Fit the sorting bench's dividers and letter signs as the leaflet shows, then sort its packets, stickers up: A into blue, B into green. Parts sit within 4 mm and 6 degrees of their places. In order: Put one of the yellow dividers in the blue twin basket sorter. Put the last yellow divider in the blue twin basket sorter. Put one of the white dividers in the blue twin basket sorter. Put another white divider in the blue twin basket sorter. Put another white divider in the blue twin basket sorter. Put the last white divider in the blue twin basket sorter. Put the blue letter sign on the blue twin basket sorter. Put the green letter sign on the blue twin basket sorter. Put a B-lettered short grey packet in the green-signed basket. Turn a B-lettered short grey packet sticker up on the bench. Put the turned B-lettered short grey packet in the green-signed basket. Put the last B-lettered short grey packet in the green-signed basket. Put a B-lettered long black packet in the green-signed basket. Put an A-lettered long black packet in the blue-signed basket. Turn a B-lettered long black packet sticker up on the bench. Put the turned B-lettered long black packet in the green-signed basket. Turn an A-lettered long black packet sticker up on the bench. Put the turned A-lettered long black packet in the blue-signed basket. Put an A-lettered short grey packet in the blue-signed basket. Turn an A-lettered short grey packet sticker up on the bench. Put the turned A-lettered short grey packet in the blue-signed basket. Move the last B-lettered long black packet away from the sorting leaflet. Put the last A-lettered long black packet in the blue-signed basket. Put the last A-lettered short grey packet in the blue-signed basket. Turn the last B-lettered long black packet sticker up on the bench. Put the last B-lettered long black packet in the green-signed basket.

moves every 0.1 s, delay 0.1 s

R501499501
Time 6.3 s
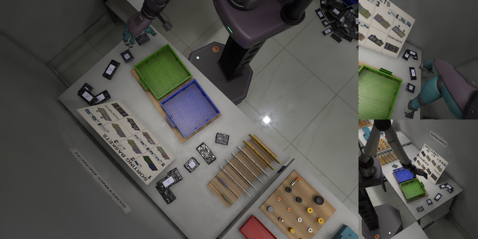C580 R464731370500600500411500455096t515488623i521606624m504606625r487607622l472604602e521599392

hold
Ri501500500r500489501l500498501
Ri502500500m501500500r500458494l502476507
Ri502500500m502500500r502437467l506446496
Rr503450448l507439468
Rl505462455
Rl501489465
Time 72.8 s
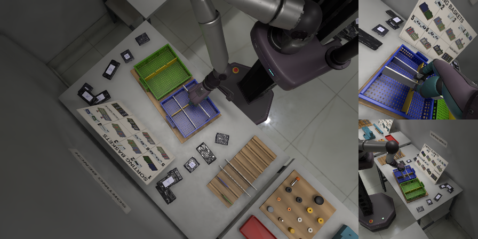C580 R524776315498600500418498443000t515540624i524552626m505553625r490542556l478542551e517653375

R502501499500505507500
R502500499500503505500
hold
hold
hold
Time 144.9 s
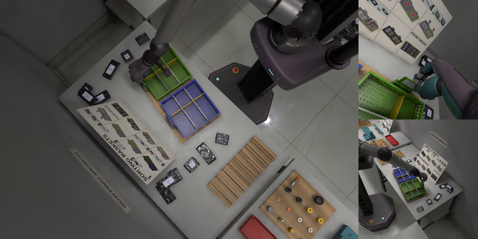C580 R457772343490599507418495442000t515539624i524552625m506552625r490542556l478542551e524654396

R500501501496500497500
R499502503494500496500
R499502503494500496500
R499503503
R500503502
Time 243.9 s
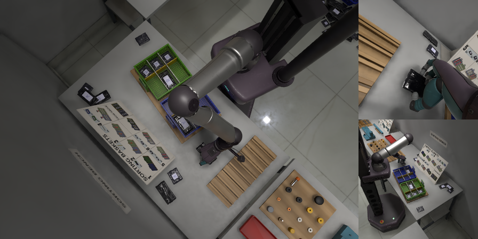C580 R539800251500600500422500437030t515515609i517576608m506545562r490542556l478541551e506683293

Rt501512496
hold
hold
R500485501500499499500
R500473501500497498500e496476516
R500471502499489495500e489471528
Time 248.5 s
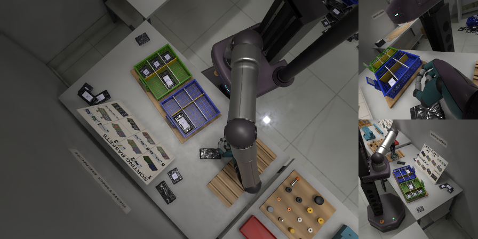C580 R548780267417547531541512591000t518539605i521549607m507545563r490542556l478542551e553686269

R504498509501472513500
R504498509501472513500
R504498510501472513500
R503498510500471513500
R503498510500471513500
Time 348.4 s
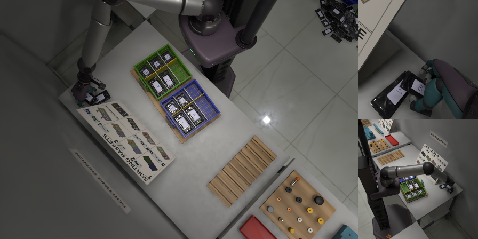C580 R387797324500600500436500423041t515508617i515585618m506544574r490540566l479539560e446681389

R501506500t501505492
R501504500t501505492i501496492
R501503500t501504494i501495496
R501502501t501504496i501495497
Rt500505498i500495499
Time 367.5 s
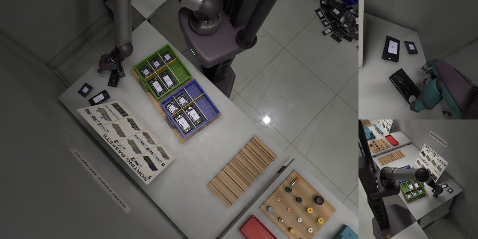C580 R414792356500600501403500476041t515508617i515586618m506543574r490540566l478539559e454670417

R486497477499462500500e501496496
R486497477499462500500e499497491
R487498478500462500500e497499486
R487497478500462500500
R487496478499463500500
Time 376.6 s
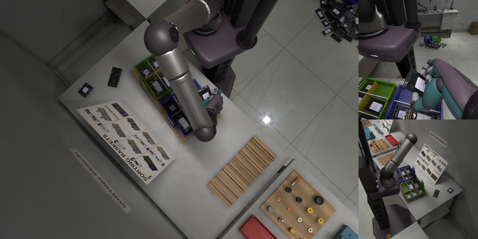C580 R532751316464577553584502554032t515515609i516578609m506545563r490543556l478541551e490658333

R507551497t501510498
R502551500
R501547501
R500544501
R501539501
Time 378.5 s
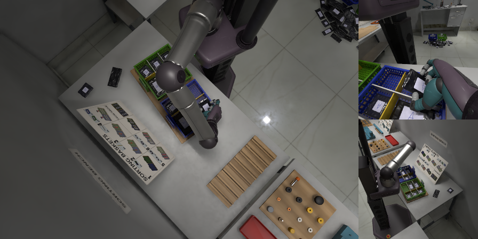C580 R535788314462576553581500559031t515515609i516577609m506545563r490543556l478541551e496688315

R500498501t501508498i501494499
R501498500t500503500i500498500
R502496499t500499502i500501502
R503494498
R502491499t499497505i500502505
R501490500t500496505i499505506m500499505r500499502l500499501
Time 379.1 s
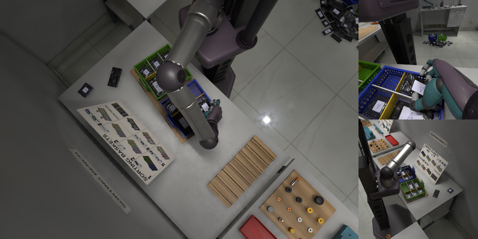C580 R536787313462576553581500559032t515514611i516578610m506545563r490543556l478541551e496687315

R501493501t500496504i499505505m500498507r500498506l501498505
R501496501t501498501m500498508r500499504l500499504
Rm500500506r501497504l500500504
R500499501i500501500r501498504l501499504
Rm500501502l501499504
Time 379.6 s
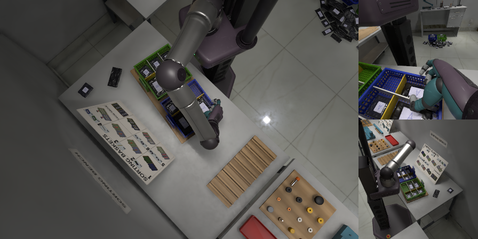C580 R536784313462576553581500559038t515510615i515584617m506543572r490541561l478540555e496686316

Rr500500502
Rm500500501r499500502
R500493501r499501501l500500501
R500482501r500501501
R499468501499501500500r500501501
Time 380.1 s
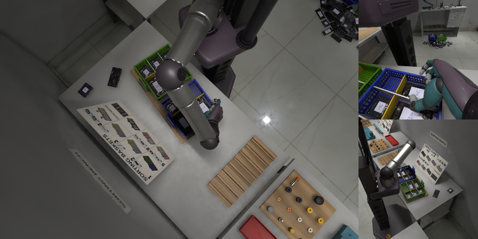C580 R536782313462576553581500559039t515510615i515584617m506544574r490540565l479539560e496684317

R497455502499503500500
R488453503498510500500
R473462506496521500500
R460476508494530500500
R453489510492536500500
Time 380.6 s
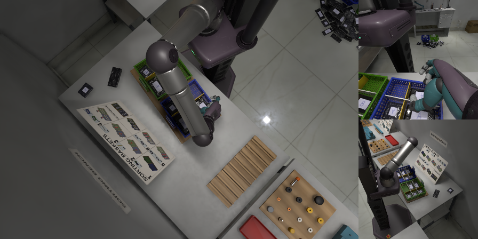C580 R530766314471578555589502545039t515510615i515584617m506544574r490540566l479539560e489671325

R451496510492538500500
R451499511491538500500
R451500511491538500500
R450500512491538500500
R450500512492538500500
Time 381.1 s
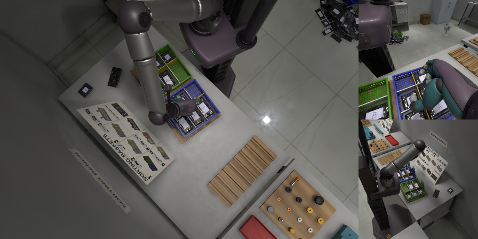C580 R509765318503585552599504488039t515510615i515584617m506544574r490540566l479539560e470660350

R450500513492538500500
R451501513492538501500
R451501513492538501500
R451502513493538501500
R451502513493538502500e497495550
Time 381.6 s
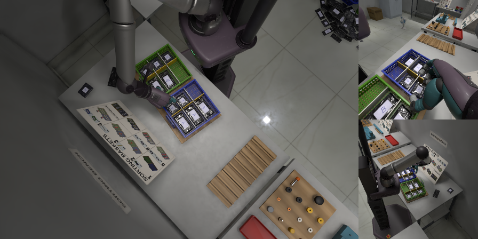C580 R488766322528591531575500434039t515510615i515584617m506544574r490540566l479539560e461656377

R452504514495538502500e499496548
R453504513496538502500e501498546
R453505513497539502500e501501544
R454505513497539503500e503501541
R454506513498539503500e504502537
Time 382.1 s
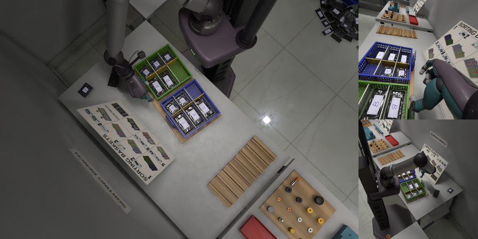C580 R464768327537593502519495402039t515510615i515584617m506544574r490540566l479539560e460654403

R455507512499538503500e504504534
R455507511501538503500e504505530
R456508511502538503500t500499501e503506527
R456508511503539503500
R455509511504539503500
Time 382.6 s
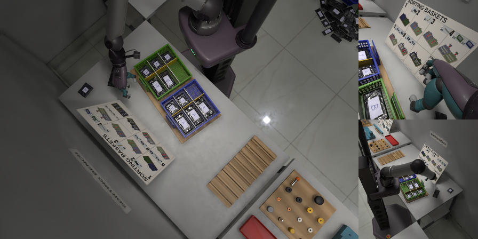C580 R445771330529594485466495406040t515509616i515584617m506544574r490540566l479539560e462656414

R455509510505539502500
R455510509506538502500
R455511509506538502500
R455512508507538502500
R455512508508538501500e486512482
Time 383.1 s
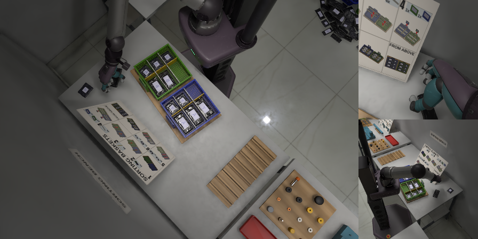C580 R424776335516597479419501441040t515509616i515584617m506544574r490540566l479539560e460661419

R455512507509538501500e485509471
R455512507509538501500e485510464
R455512506509538501500e484513460
R455512506509538501500t500500501i500501501e484517459
R454511506509538501500e483524458
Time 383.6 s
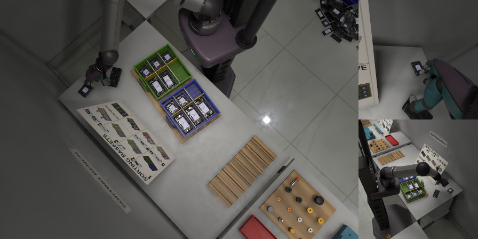C580 R403782339505599486400504497040t515509616i515584617m506544574r490540566l479539560e454666408

R455512506509537500500
R457511505509536500500
R463510504508531500500
R471508503506525501500
R482505501504516501500
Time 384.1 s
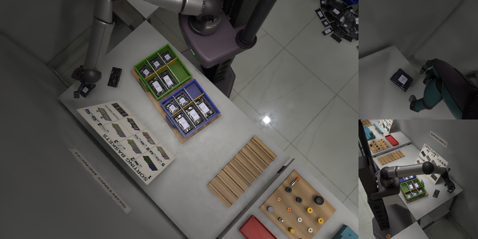C580 R384788342501600497413502550041t515509617i515585618m506544574r490540566l479539560e447678391

R491502500
R497500500
hold
hold
hold
R503509500500501500500
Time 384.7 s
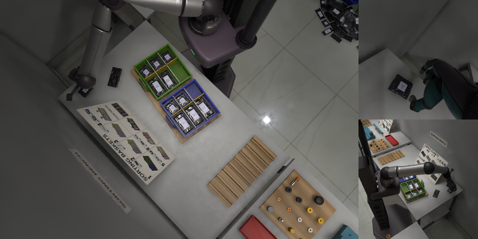C580 R380789342500600500419500558041t515509617i515585618m506544574r490540566l479539560e446683386

R505519500500502500500
R506529500500502500500
R505532500500502500500
R504528500
R503521500
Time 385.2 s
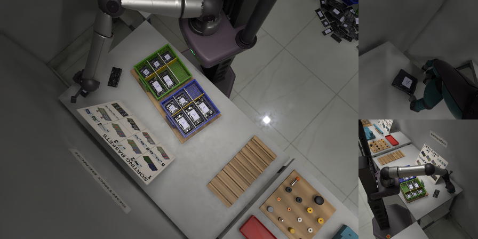C580 R382799342500600500420500560041t515509617i515585618m506544574r490540566l479539560e445689383

R502514501
R501509501t500503496i501495493
R501508501t501505492
R500509501t501506493i501495493
Rt501505494i501496496
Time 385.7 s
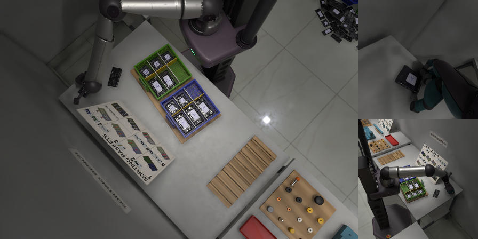C580 R382804342501600500420501560035t515512611i516580611m506544574r490540566l479539560e444693382

R501504501500500501500t500500501i499500500
Rt500503502i500496501m500500499r500500499l500500499
Rt500507502i501492500m500500497r500500497l501500497
Rt500510500i501489498
Rm500500497r500500497l501501497
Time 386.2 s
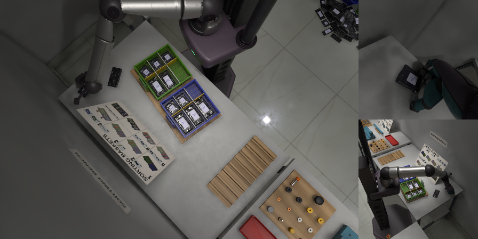C580 R382805342500600500420500560031t515515609i516578610m506544572r490540564l479539558e444694382

Rt501510499i502490497m500500497r500500497l501501497
Rt501510498m500500497
Rm500500497r500500497l500500498
hold
Rm500500497r500501497l500500498
hold
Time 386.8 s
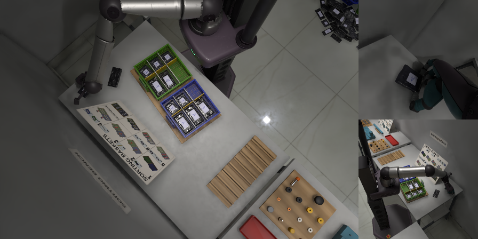C580 R382805342500600500420500560031t515515608i516578609m506544567r490540559l479540554e444694382

R501502501i501491498m500500497r500501498l500501498
R501501501
hold
R501500501m500501499r499501499l500501499
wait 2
R502498501
R502497501
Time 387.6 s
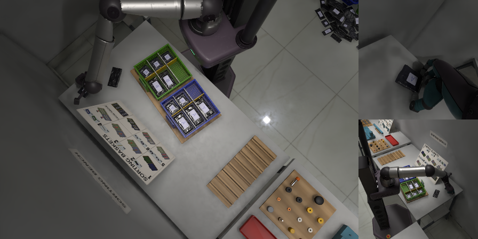C580 R382805342500600500420500560032t515515609i516577609m506545563r490542556l478542551e444694382

R501493501
R501490501t500507500i500495499r500501500
R500486500
R501485500t501508499i501493498m500500501l501500501
R501489500
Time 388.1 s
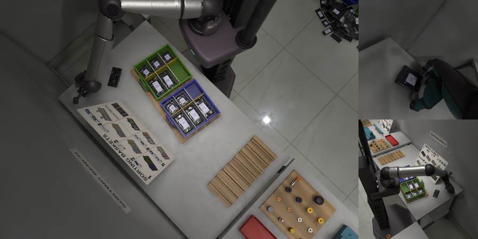C580 R382801342500600500420500560030t515516609i516577609m506545563r490543556l478542551e444691382

R501494501t501509498i501491497
hold
hold
R502485501
R506470502501498500500m500500499l500500499
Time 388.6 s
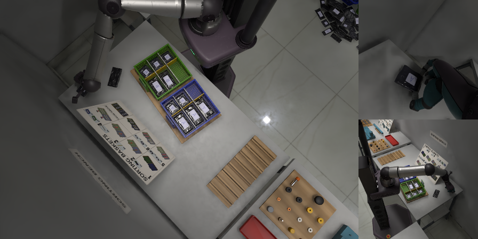C580 R382799342500600500420500560030t516516609i516577609m506545564r490543557l479542552e444690383

R524459504505493500500
R544458507509487500500
R560459509513483500500e520448507
R566461511514481499500
R569463511515480499500
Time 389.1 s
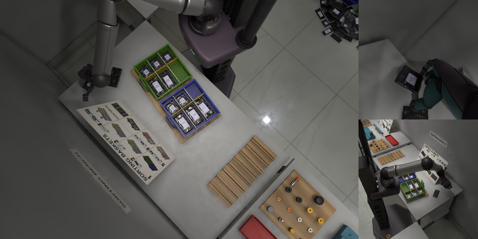C580 R398782345498599511412493547030t516516609i516577609m506545563r490543556l478542551e450672386

R570464510515480499500
R571467508515480499500
R573471505515480499500e528464491
R575476500515480499500e525472485
R577481495515480499500e522479478
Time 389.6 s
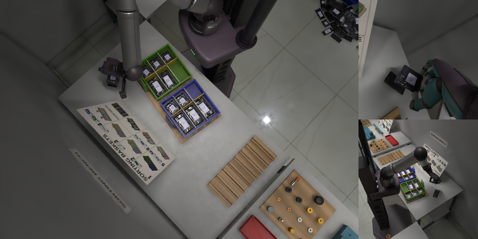C580 R429767349492595532402487515030t516516609i516577609m506545563r490543556l478542551e463652385

R578487490515480499500e518488469
R578492485514481499500e514497460
R578498480513482499500e510507450
R577503477513482499500e509517440
R576508474513483499500e511525432
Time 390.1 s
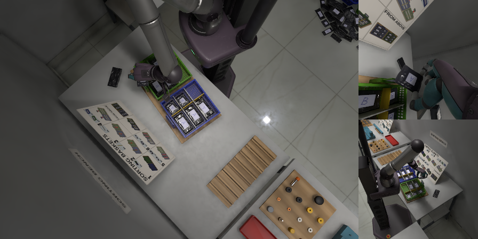C580 R463762344480586547402487483030t516516609i516577609m506545563r490543556l478542551e471647371

R575510472512484499500e517531428
R575511472512484499500e525535428
R575511473512484500500
R572511480512485500500e546527437
R568511490510486499500e554520446
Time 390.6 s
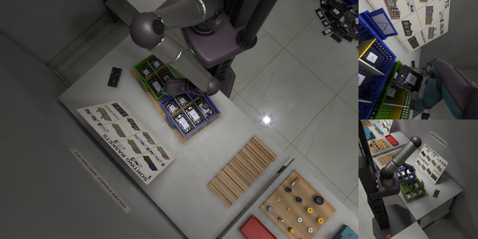C580 R495766332467576556410493457030t516516609i516577609m506545563r490543556l478542551e480660340

R560511506509487499500e558511458
R550513518507490499500e555510467
R534521520505493500500
R520530514
R508536507
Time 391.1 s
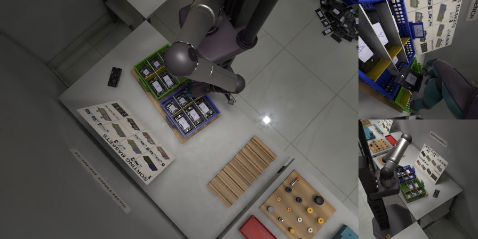C580 R518773336458570558419499442030t516516609i516577609m506545563r490543556l478542551e503667321

R503536503
R501530501500500499500
R500522501
R500513501
hold
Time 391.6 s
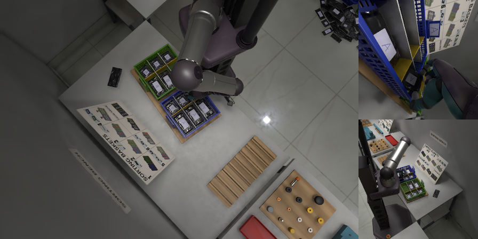C580 R519787336458569558419500442030t516516609i516577609m506545563r490543556l478542551e508680313

hold
hold
R500498500t499507498i501494498
R501498500t500502500i500498500
R502496499t500499502i500501502
R502495498
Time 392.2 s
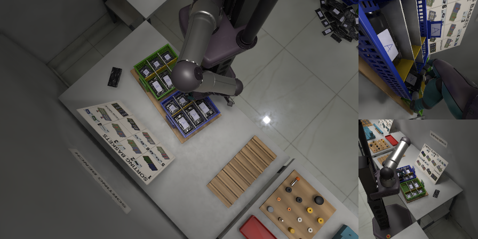C580 R519787336458569558419500442030t515516609i516578609m506545563r490543556l478542551e508681313

R502492498t499497505i500502505
R502490499t500495505i500505506m500499505r500499504l500499501
R501492500i499505505m500500506l501498505
Rt500497501m500500506r500497505l500499504
Rm500500506r500498504l500499503
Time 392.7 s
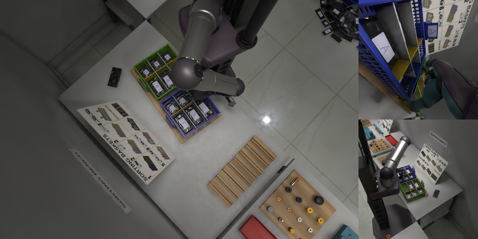C580 R520784335458570558419500442038t515511615i515583617m506544568r490542560l478540554e508678314

Rm500499505r500498503l501498503
Rr500500502
R500498501m500500502r500500502l501499502
R500489501
R500478500r500500502l500501501
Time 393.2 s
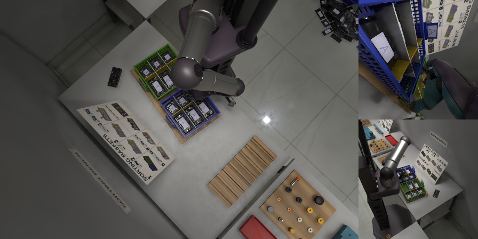C580 R520784335458569558419500442039t515510615i515584617m506544574r490540564l479538558e508678314

R500465496i500501499r500501501
R499456490l500501501
R496455480l500500501
R494458470
R493461463e501465524
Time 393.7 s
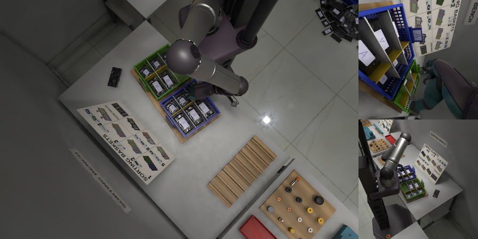C580 R519768330458570558419500441039t515510615i515585616m506544574r490540566l479539559e505665321

R493462461e505467522
R493462461
R493464463
R494470470
R495478478
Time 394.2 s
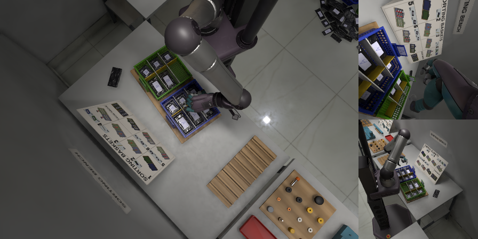C580 R516751313458569558419500442039t515510615i515585616m506544574r490540566l478539559e505651331

R498487488
hold
hold
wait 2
R496502500499501500500
R486507496495503500500
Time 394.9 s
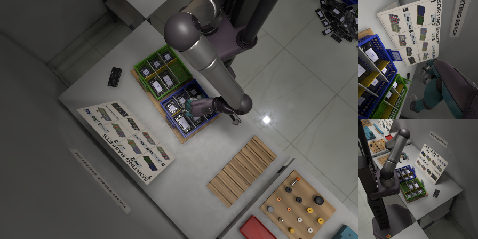C580 R515747308458570558419500442039t515510615i515585616m506544574r490540566l478539559e505649333

R469515491490506500500
R450523487484509500500e482502508
R431530486479512499500e477501512
R413534489475515499500e471501516
R399536498473516499500e466502519
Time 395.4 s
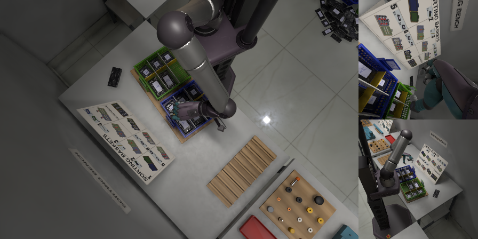C580 R500755303464579550413491451040t515510615i515585616m506544574r490540566l478539559e499650336

R388537511472517499500e463503524
R384537528473517498500e462503528
R386536546475517497500e463503532
R394534564478517496500e465503534
R408531579481517494500e468503536
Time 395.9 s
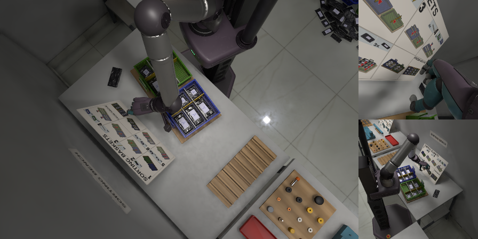C580 R452772307476594523404480481040t515510615i515585616m506544574r490540566l478539559e482651346

R426528588484517492500e471502536
R444525592487517490500e475502535
R462521588490516490500e480502531
R476517578492514491500e484502527
R487512561495511493500e488502521
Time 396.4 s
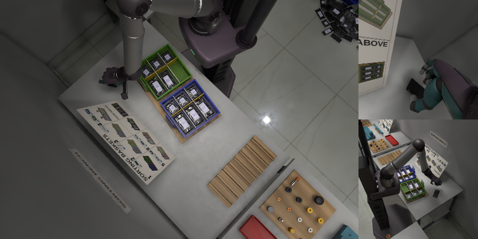C580 R420785343492600505401492511040t515510615i515585616m506544574r490540566l478539559e470652361

R494507542497508495500e493501513
R498503522e497501506
R500501509
hold
hold
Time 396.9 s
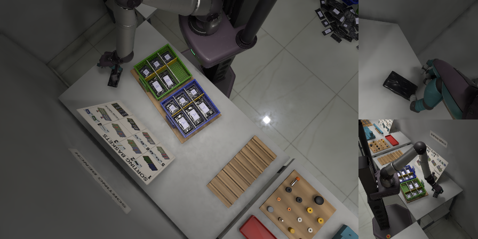C580 R416789360500600500402500522040t515510615i515585616m506544574r490540566l478539559e467653368

R500505494t500499501i500500501
R500511487t500499502i500500502
R499518479
R499521476i500500501
R500525481
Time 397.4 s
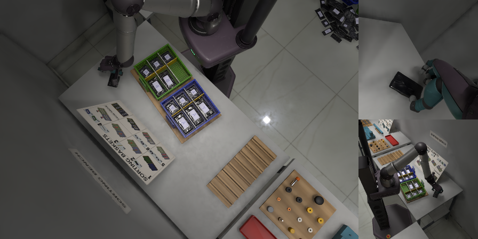C580 R416793355500600500402500522041t515509617i515585618m506544574r490540566l478539559e465656364

R500525488
R500522495
R500516498
R501511500
R501508501t500502496i500495492
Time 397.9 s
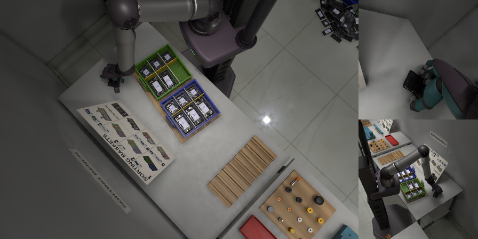C580 R416802351500600500402500522041t515508617i515585618m506544574r490540566l478539559e461665359

R501509501t501505492
R500510501t501506493i501496493
R499508501t501506494i501496496
Rt500500501i500499500
Rt500503502i500496501m500500499r500500499
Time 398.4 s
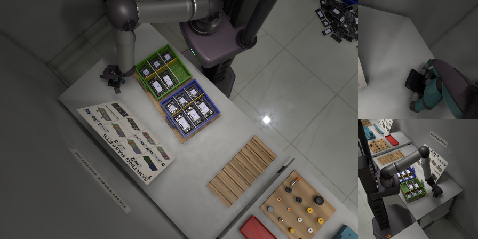C580 R416805351500600500402500522032t515515608i516580608m506544574r490540566l478539559e460668359

R501503501t500507502i501492500m500500497r500500497l501501498
Rt501510500i502489498
Ri501490498m500500497r500500497l501501497
Rt501511499i501490497m500500497r500500497
Rm500500497l500500498
Rm500500497r500500497l500500498
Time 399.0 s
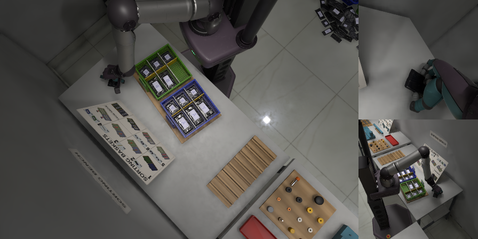C580 R416805350500600500402500522031t515514608i516578609m506544570r490540561l479540556e460668359

hold
Rm500500497r500501497l500501498
hold
R501503502m500500497r500501498l500501498
R501502502
R501501502
Rm500501498r500501499l500501499
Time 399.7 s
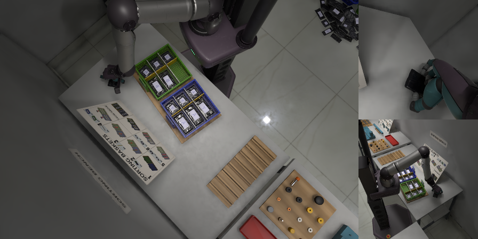C580 R416805350500600500402500522031t515514608i516578609m506544564r490541557l478541552e460668359

hold
R501500502
R501499502
R501498502
R501494501
R501490501
R500486501
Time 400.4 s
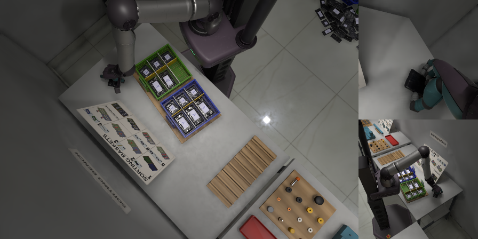C580 R416804351500600500402500522032t515515609i516578609m506545562r490542556l478542551e460667359

R500486501
R500489501
hold
hold
hold
